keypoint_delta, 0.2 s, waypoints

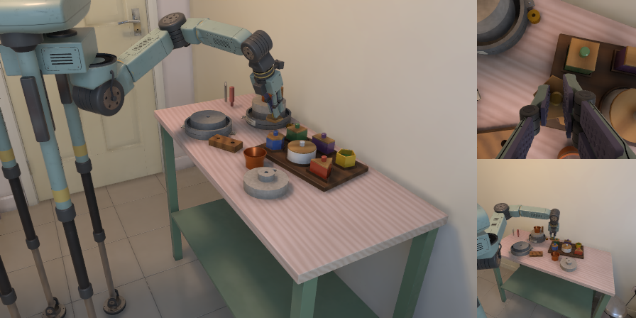R 119 505 1264, 27 90 33, 75 1 -66, 14. Base. Camera 650, 0 48 88, 100 0 0

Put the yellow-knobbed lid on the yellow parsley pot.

R542500471520501489502500498 B500500500
